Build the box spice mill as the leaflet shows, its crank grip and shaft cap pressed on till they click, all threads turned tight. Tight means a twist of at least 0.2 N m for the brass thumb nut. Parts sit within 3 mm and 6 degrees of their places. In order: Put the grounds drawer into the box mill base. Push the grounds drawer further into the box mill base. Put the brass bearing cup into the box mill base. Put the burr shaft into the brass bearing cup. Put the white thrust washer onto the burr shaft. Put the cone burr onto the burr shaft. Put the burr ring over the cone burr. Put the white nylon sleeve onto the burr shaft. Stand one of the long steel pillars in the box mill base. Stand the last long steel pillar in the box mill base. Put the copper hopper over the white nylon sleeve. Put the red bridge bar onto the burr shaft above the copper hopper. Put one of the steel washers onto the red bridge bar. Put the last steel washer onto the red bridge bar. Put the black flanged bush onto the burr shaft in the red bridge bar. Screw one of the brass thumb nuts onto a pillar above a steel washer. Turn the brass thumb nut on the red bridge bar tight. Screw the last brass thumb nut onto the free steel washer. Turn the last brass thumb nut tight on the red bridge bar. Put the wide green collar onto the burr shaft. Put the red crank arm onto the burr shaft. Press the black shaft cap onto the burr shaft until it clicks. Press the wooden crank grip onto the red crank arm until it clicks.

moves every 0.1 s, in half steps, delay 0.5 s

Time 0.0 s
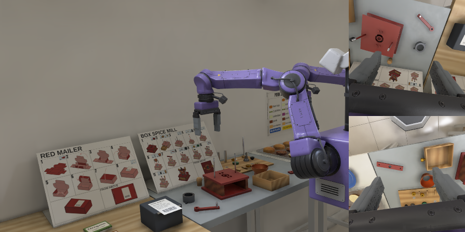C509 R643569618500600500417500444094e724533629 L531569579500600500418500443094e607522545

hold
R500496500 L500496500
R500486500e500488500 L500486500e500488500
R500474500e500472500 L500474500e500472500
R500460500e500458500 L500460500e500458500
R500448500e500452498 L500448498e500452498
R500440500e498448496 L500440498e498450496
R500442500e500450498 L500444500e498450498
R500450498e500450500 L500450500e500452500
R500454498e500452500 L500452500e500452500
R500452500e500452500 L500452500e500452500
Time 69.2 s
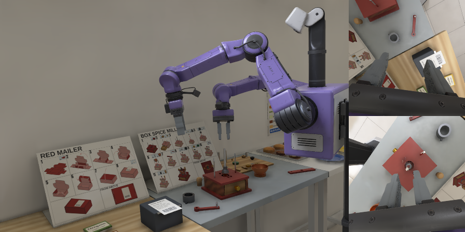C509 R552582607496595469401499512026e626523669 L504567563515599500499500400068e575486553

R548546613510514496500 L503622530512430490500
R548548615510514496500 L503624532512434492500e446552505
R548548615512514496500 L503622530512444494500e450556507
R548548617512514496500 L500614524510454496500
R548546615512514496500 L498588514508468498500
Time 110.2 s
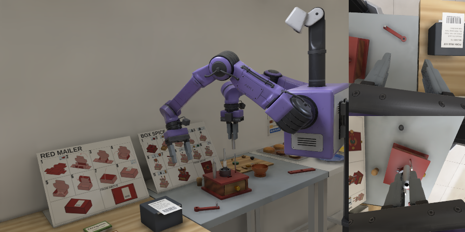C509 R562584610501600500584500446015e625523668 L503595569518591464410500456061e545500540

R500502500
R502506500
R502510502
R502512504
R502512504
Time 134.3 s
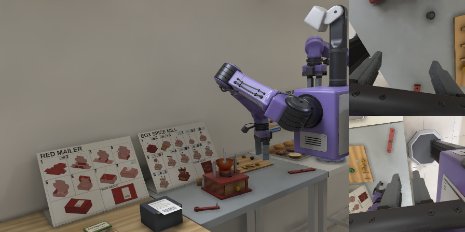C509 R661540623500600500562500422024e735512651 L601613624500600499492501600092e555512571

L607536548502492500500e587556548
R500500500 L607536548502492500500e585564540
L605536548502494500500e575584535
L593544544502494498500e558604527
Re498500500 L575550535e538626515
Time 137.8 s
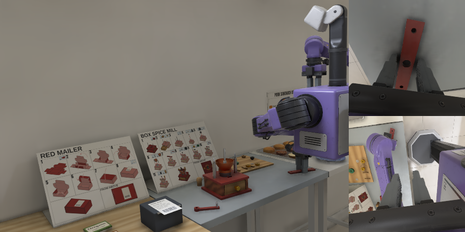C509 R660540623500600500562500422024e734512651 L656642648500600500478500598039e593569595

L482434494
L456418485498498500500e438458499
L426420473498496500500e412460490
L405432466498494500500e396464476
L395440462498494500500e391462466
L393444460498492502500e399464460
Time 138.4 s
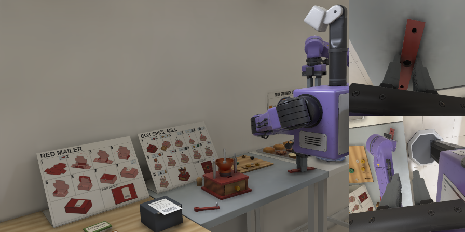C509 R660540623500600500562500422024e734512651 L655639648500600501478499598026e592568595

L395446460498492502500e403464452
L395446460498492502500e407464444
L395446460498492500500e415466440
L393446462498492500500e419462433
L393446462498492500500e427466429
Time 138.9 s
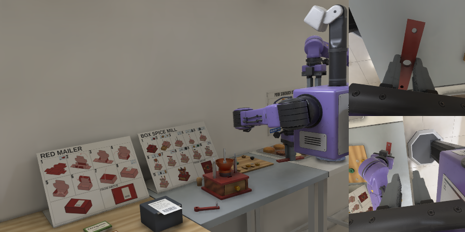C509 R660540623500600500562500422024e735512651 L637623642501600501474499597026e572559592

L393446462498490502500e431464425
L395446462500490502500e437468417
L395448460498492502500e445474417
L395446460498492500500
L393446460498492500500
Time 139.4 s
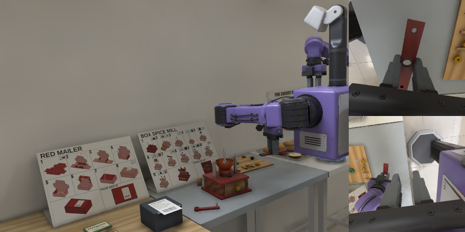C509 R660540623500600500562500422024e735512651 L612610633500600501468499595026e550551579

L393446462500492500500
L393446460500492500500e470480411
L393448460498492500500e476488414
L391452460498492502500e483492420
L393462462498494502500
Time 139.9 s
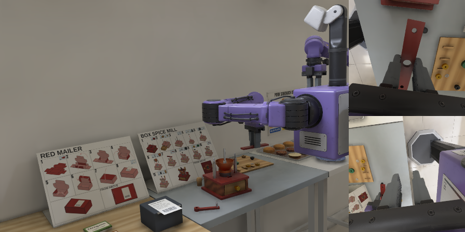C509 R660540623500600500562500422024e734512651 L588598624500600500462500592026e536544560

L403488466
L421514471500496500500
L452520481
L478510492
hold
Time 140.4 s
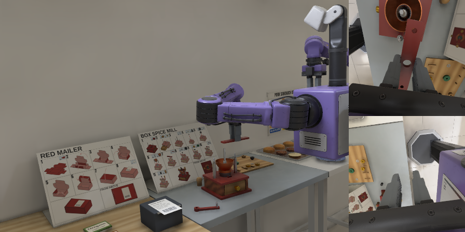C509 R660540623500600500562500422024e734512651 L563587615500600501456500590026e529540540

hold
L502498500
hold
hold
L502502486
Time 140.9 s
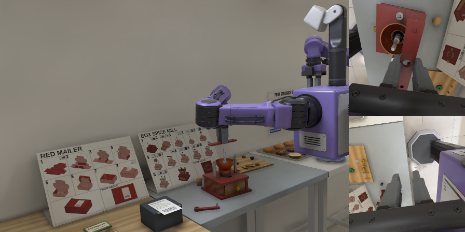C509 R660540623500600500562500422024e734512651 L550588610500600501454500589026e528541529

L502504476
L503506466
L503508466500500498500
L503510470
L502512476
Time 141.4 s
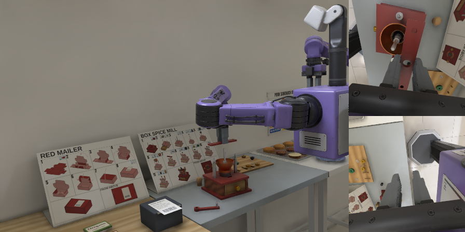C509 R660540623500600500562500422024e734512651 L550588610500600500454500589026e528541529

L502514486
L500520494
L500526498e500514500
L498530498e500518500
L498530498
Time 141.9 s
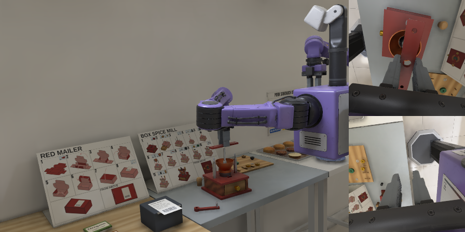C509 R660540623500600500562500422024e734512651 L551591603501600501454500589026e528542522

L498524498
L500514500
hold
hold
hold
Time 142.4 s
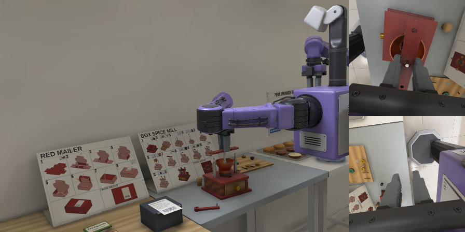C509 R660540623500600500562500422024e734512651 L551596602501600500454500589026e528545520

hold
L500500500
L500502500
L500504500500500498500
L502504500
L502504498
L500506498
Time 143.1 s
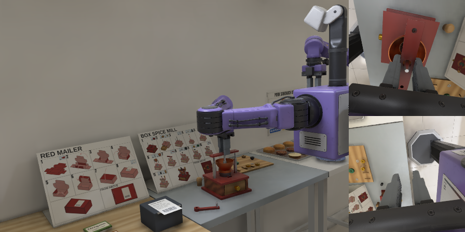C509 R660540623500600500562500422024e734512651 L550599602501600500454500589026e528546520

L500506500
L500504500
L500504500
L500506500
L500510500
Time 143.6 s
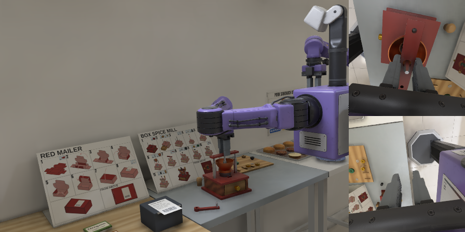C509 R660540623500600500562500422024e734512651 L551600601502600500454500589026e528546520

L502512500
L502512500
L502510500
L500510500
L500510500
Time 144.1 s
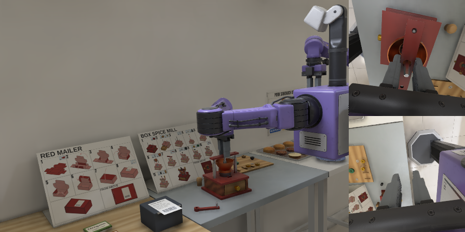C509 R660540623500600500562500422024e734512651 L550602602502600500454500589026e528547520

L500510500
L500508498
L500506498
hold
L500498500
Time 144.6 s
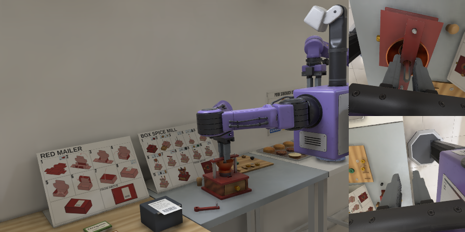C509 R660540623500600500562500422024e734512651 L551605602502600500454500589026e528548520

hold
hold
hold
hold
hold
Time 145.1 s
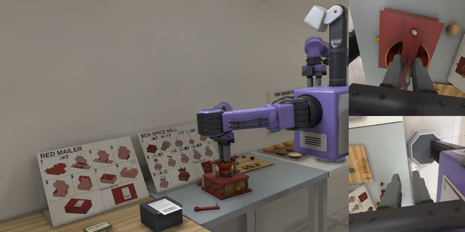C509 R661540623500600500562500422024e734512651 L551606601501600500454500589026e528548520

L500502500
hold
L502504500
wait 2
L500502500
hold
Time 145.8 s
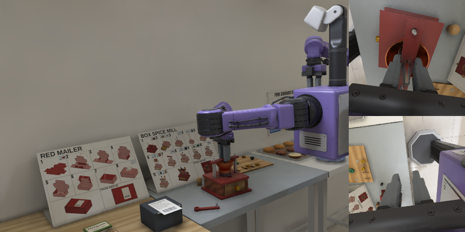C509 R660540623500600500562500422024e734512651 L550606602502600500454500589026e528548520

L500498500500500500500
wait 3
L500500500500500500510
L500500500500500500508
hold
hold
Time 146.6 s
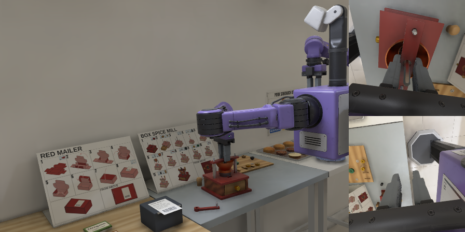C509 R660540623500600500562500422024e734512651 L550606601501600500454500589026e528548520

L500498500
L498478498500500498500
L494452496
L474442480
L447450463
L431466451
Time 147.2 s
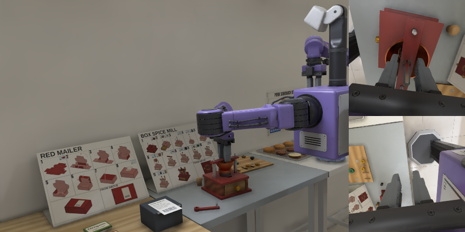C509 R660540623500600500562500422024e734512651 L550606602501600500454500589034e528548521

L429476451
L449486465
L476494482500500500500
hold
hold
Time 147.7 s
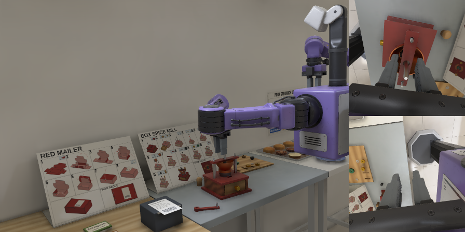C509 R661540623500600500562500422024e734512651 L544597597502600500454500589034e529545516

hold
hold
hold
B503500500
B511500500
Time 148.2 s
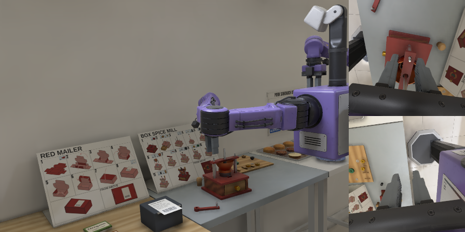C509 R660540623500600500562500422024e734512651 L536594592502600501454500589034e530544508

B521500500
B523500500
B514500501
B504500508
B500500521
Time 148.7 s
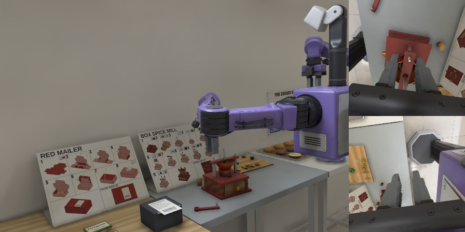C509 R660540623500600500562500422024e734512651 L536594592502600501454500589034e530544508

L508492486 B500500538
R500498494 L500498494 B500500553
L492504502 B500500564
B500500570
B500500571
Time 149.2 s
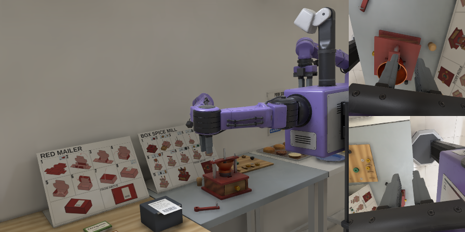C509 R654540631500600499563499422024e729512658 L530595598502600500453501588034e526544514

L504498494 B500500567
B500500559
B500500547
L498500506 B500500532
B500500515
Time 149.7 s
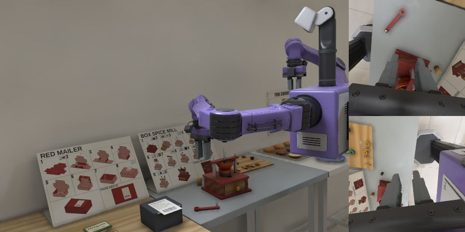C509 R638540628500600500578500438024e707512670 L524595569502600501435501576034e536544489

L500500506
R504500502
hold
hold
L500500500
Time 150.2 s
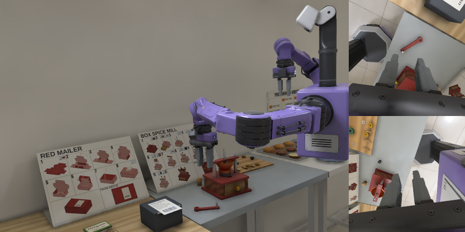C509 R626540623500600500588500452024e684512678 L524594545502600501423500564034e551544466

hold
hold
hold
R492530522500498500506
R483560542500494500500
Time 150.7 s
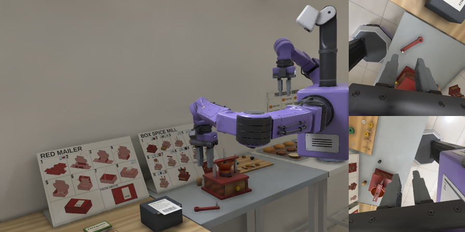C509 R626540623500600500588500452024e683512678 L524594546501600501423500564034e552544466

R475588562500492500500
R473596570500488500500
R471600573500486500500
R471600573500486502500
R471600571502486502500
R471600573502484502500
